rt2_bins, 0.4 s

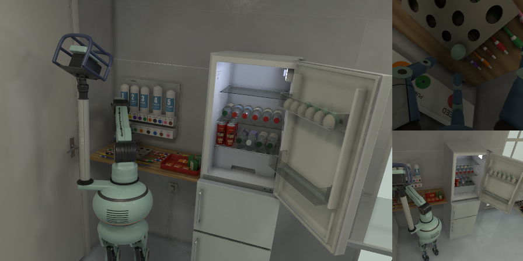R 695 130 135, 25 -23 -94, 22 96 -17, 101, tips 0 -54 146, 97 56 127, -7 4 146. Base. Camera -1557 -305 925, 95 -6 -31, -4 -100 7

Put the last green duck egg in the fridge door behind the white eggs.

0 131 130 123 128 128 128 74 128 128 128 128 128 128 128 128 128 128 128 128
